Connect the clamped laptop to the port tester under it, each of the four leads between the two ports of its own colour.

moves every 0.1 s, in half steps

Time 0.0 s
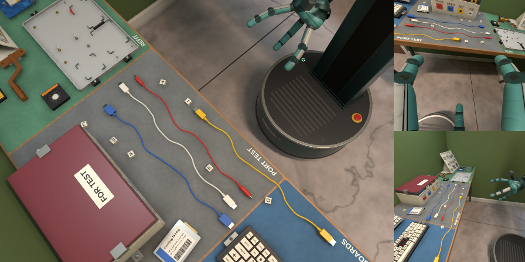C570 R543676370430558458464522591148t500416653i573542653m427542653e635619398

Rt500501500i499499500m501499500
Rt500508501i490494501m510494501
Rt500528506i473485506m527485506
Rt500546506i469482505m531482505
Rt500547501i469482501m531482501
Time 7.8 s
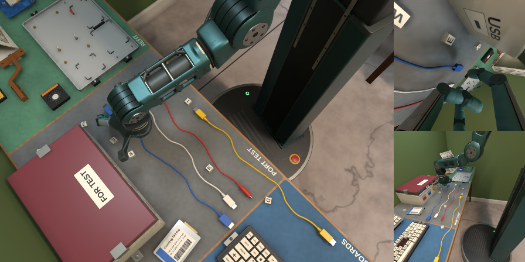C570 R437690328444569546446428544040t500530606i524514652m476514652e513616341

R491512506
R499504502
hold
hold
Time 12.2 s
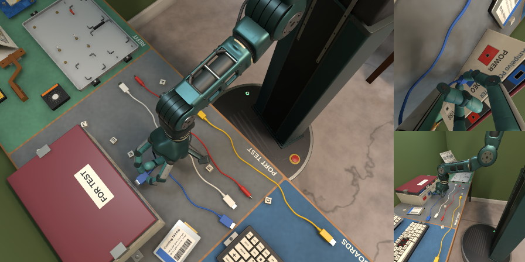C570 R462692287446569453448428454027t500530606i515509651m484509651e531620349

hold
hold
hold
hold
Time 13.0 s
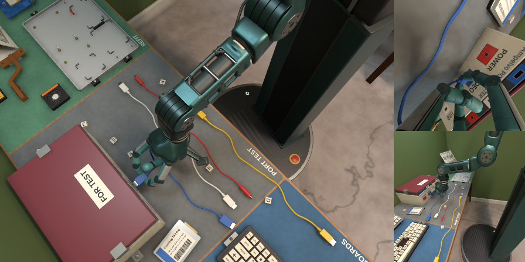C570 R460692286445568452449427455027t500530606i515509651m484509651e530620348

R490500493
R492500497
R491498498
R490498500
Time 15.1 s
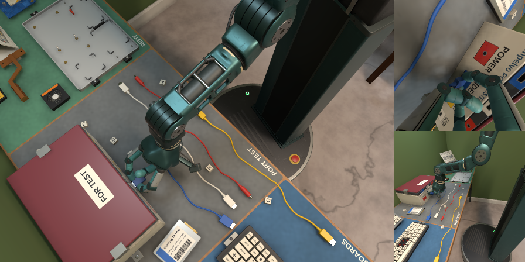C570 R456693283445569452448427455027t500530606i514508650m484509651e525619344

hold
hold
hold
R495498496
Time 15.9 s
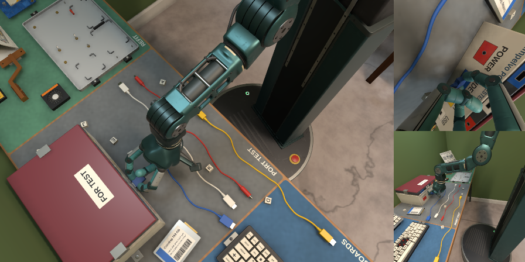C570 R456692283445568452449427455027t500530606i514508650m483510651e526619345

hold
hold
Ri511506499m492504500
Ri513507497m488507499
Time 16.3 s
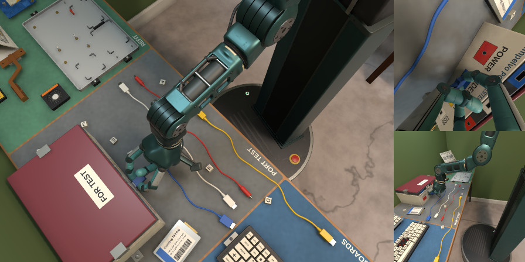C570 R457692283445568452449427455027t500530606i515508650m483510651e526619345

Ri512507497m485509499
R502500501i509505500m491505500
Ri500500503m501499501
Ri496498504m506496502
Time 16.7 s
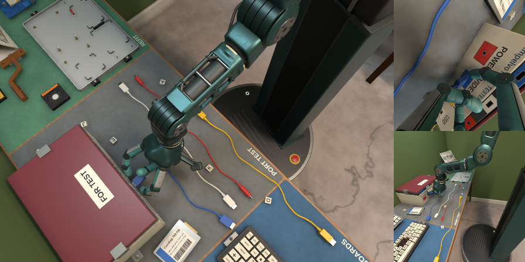C570 R457692283445568452449427455047t500530606i527516649m471517651e526619345

Ri495497503m507496501
Ri496498502
hold
hold
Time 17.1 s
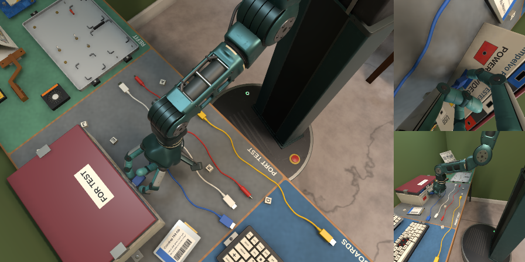C570 R457692283445568452449427455038t500530606i523513652m477513652e526619345

R510500513506496492500
R520500523512494484500
R522502524510494487500
R515502517
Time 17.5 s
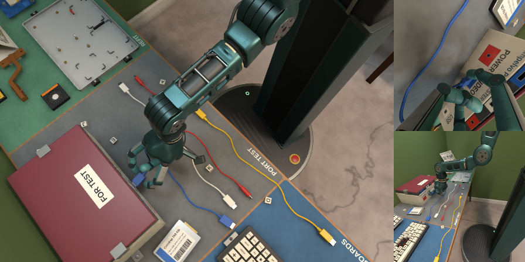C570 R460693287452575454445433449038t500530606i522513652m478513652e527620346

R508502509
R503500502
hold
hold
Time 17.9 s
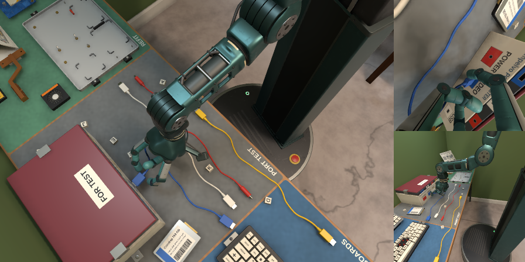C570 R462693288452575454445434449037t500530606i522513652m478513652e528620347

Ri491495500m509495500
Ri477487490m522487491
Ri474485484m525485484
Ri476486482m524486482
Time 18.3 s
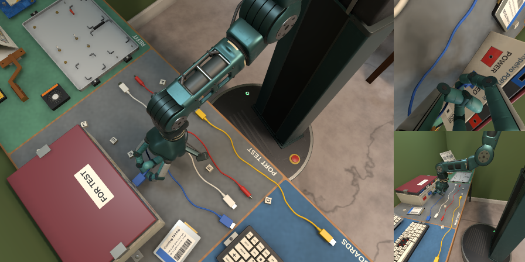C570 R461693288452575454445434449011t500530606i504502645m494503646e528620347

Ri479488479m522487479
Ri481489480m521488479
Ri481489481
Ri482489481m521488480
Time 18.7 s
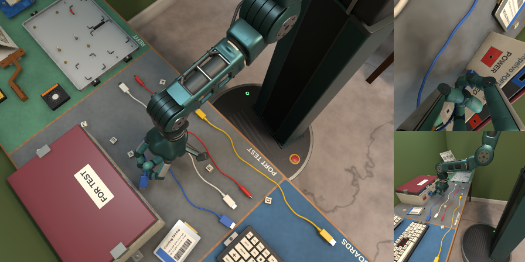C570 R462693288452575454445434449010t500530606i504502643m494503644e528620347

Ri481489481m521488480
hold
Ri481489480
hold
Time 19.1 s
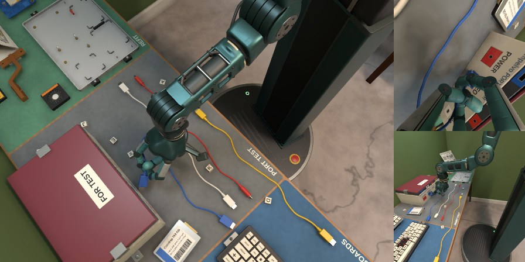C570 R461693288452575454445434449011t500530606i504502643m494503644e528620347

Rm521488479
Ri505503507m496503506
Ri519511510m482510509
Ri519511509
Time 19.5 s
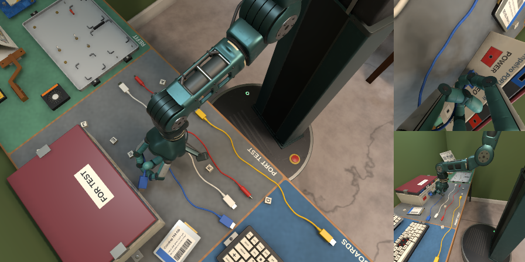C570 R461693288452575454445434449018t500530606i509505648m490506649e528620347

Ri517510505
Ri507504501
hold
hold
hold
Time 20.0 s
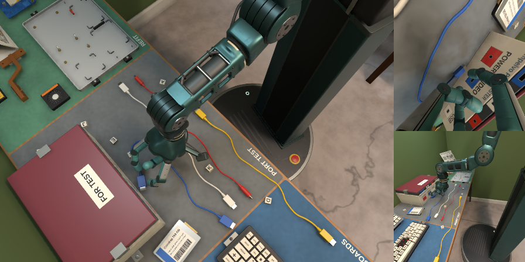C570 R462693288452575454445434449040t500530606i524514652m477513652e528620347

hold
Ri499500500
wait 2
R501494508500490500500
R502490517500478500500
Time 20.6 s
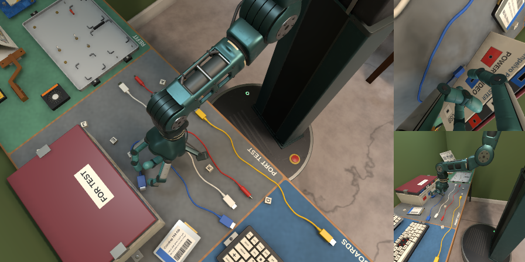C570 R462692289453575453447434448039t500530606i524514652m477513652e528620347

R491492521499460502500
R478496519499444502500
R468502516499438502500
R466506512499440502500
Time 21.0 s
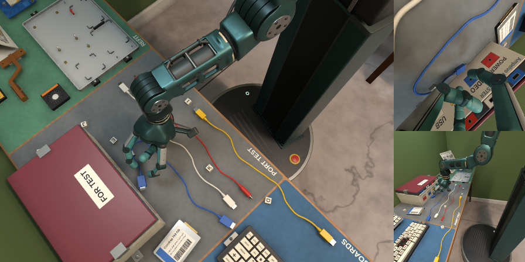C570 R459691292469574440465433434039t500530606i524514652m477513652e524619348

R471510508499448502500
R478516506500456500500
R485528503500466500500
R487536500500478500500
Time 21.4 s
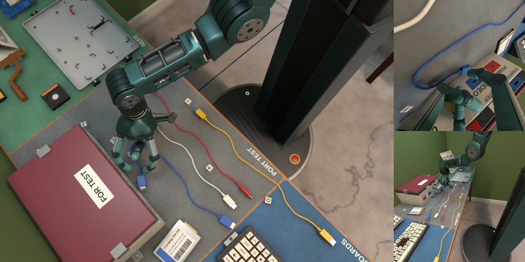C570 R454695294494573432493432427039t500530606i524514652m477513652e512616344

R491534498500488500500
R492524497
R495512496m498501500
Rm495503501
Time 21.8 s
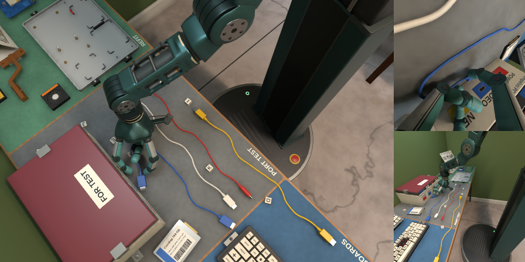C570 R453701293498573432497432427038t500530606i524514652m479512652e506613342

Rm493504502
Rm490506502
R497500498i491495500m495503502
Ri479488492m499501501
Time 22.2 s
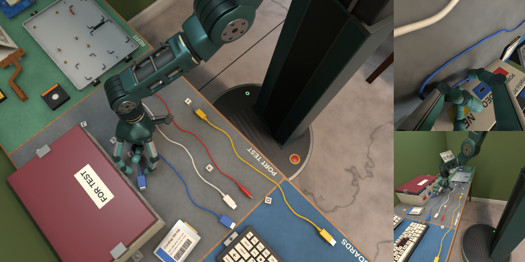C570 R453701294498573432497432427038t500530606i522513652m477513652e506613342

Ri476486488m513493501
Ri475486483m524486487
Ri477487480m524486485
Ri483490484m517490486
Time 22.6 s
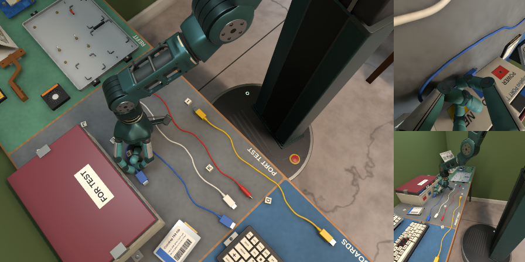C570 R452701293497573432497432427013t500530606i500500641m488507650e505613342

Ri489494493
Ri490494494
Ri484491490m517490487
Ri484491491m519489486
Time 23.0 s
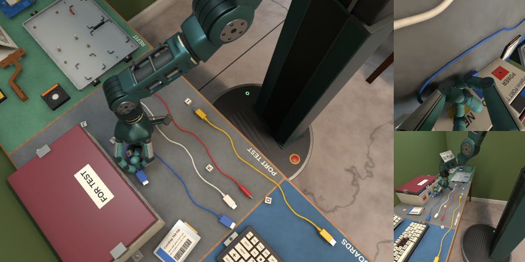C570 R452701293497573432497432427013t500530606i500500641m488507649e506613342

Rm520488485
Ri483490488
Ri482489486
R502500501i481489483
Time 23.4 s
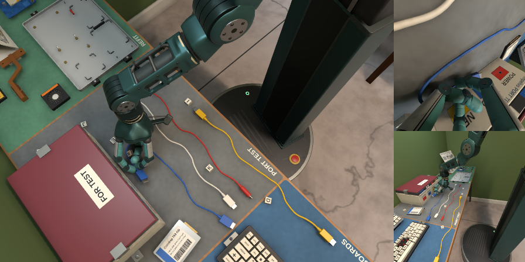C570 R453701293497573432497432427014t500530606i499499642m487507650e506613342

R514496511i480489480
R527490523i480488477m521488484
R534484531500504500500
R534484528500508500500
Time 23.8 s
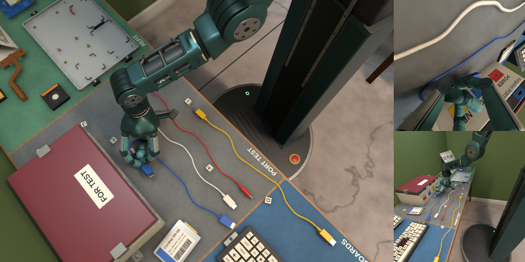C570 R456699297497573432497432427014t500530606i499499642m487507650e514617346

R524498518m522487484
R510514507500504500500
hold
R498506499
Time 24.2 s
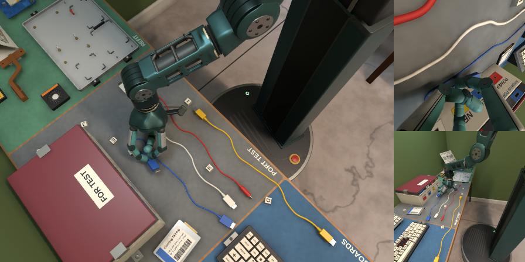C570 R460700300494573432493432427014t500530606i499499642m487507650e518618348

Rm523487483
hold
Ri494497499m507496494
Ri517510505m488507497
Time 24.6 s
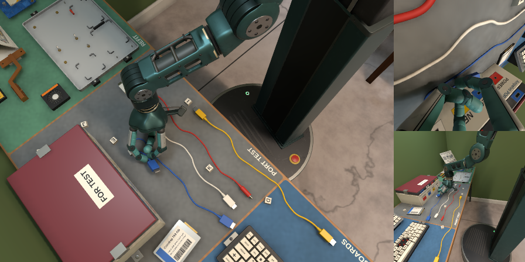C570 R460700300494573432494432427014t500530606i499499642m487507650e518618348

Rm488507497
Rm488507499
Ri521512506m494503503
Ri512507506m499501504
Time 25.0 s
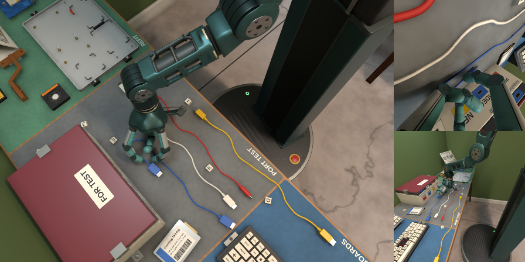C570 R460700300495573432493432427036t500530606i517510648m475515648e518618348

Ri507504505m501499504
hold
hold
hold
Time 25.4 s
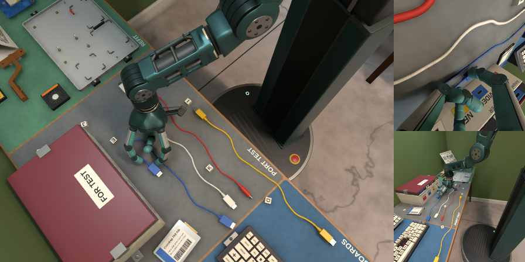C570 R460700300494573432494432427041t500530606i524514652m476514652e518618348

R499484502499494502500
R497470500497484500500
R494468498497468500500
R489472494497454500500
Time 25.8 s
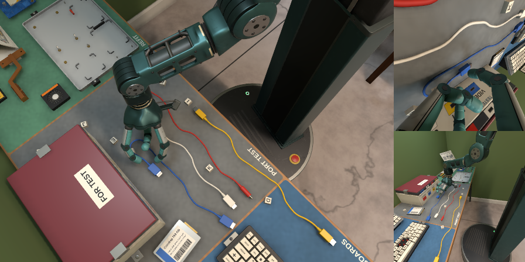C570 R460695300505572431506431428041t500530606i524514652m476514652e517618348

R486480492497442498500
R487488490497438498500
R489494492496442499500
R490496493497450498500
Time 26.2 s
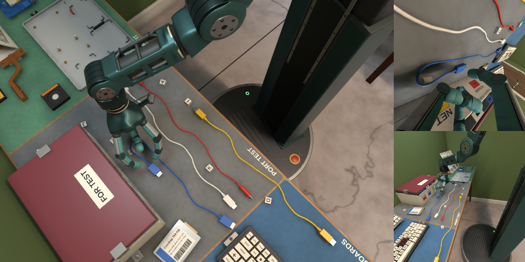C570 R458692298535570438534429439041t500530606i524514652m476514652e503612344

R494498495498462499500
R496498495498476499500
R501500498500488500500
hold
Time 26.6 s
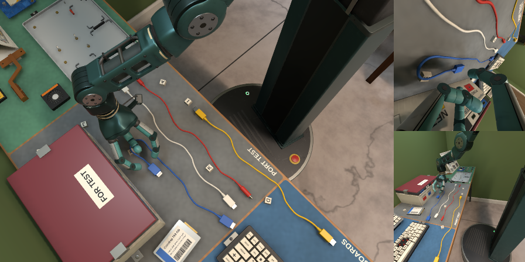C570 R458692297545570444543428445041t500530606i524514652m476514652e493606340

hold
R500500500
R501502498
R504514491500498500500
R511526483500496500500
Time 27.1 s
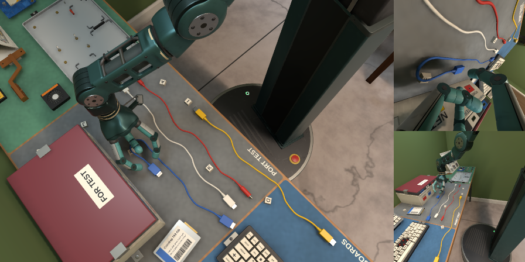C570 R458693297545570444543428445040t500530606i524514652m476514652e493605339

R509530484500496500500
R508522493
R503510500e471472488
hold
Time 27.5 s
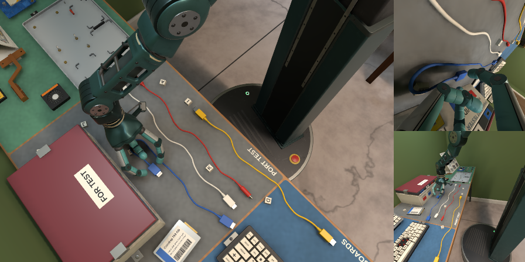C570 R460698295546569445544428446041t500530606i524514652m476514652e485599335

hold
hold
hold
R500506500e500506500
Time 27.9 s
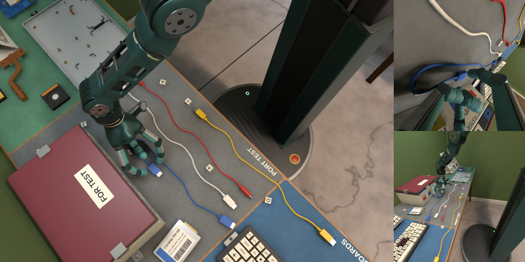C570 R460698295546570445544428446040t500530606i524514652m476514652e484598335

R500516500e500516500
R500520500e500520500
R498514499e497514500
hold
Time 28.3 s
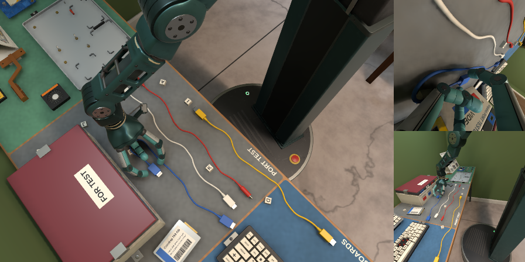C570 R460701295546570445544428446041t500530606i524514652m476514652e484601334

hold
hold
hold
Ri495497500m505497500
Ri481489495m518489496
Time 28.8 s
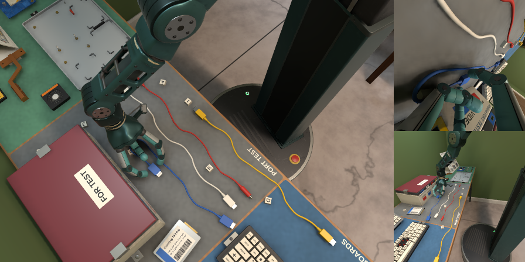C570 R460701295546570445544428446039t500530606i523513653m477513652e484601334

Ri478487491m521488492
Ri478487489m522487490
Ri476486484m524486484
Ri476486484
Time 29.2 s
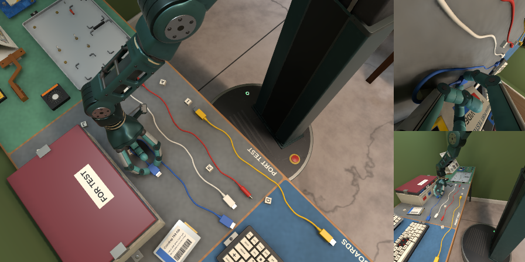C570 R460701295546570445544428446028t500530606i516509652m484509652e484601334

Rm524486484
hold
hold
R499494502500504500500e533532515
R502484501500506500500
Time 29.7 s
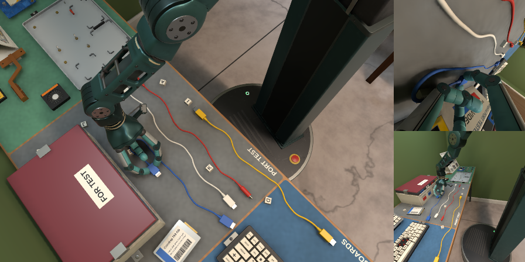C570 R460701295545570444544428446028t500530606i516509652m484509651e487603336

R506476502500508500500
R504474501500508500500
R502476501500508500500
R503474502498516499500
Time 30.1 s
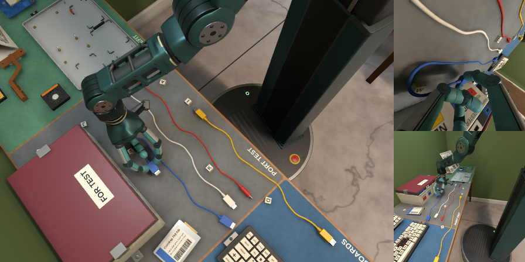C570 R460696295542570442541429443027t500530606i516509652m484509651e498612340

R511466506498532499500
R520460510499546502500
R526466512499558502500
R530480510500566500500
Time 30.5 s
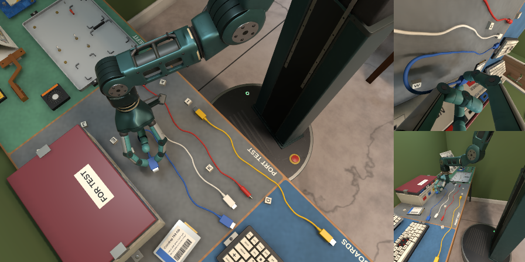C570 R463689297525570433525429435028t500530606i516509652m484509651e515620347

R530492507498570499500
R526502505498570499500
R522506501498570499500
R518506496500570500500
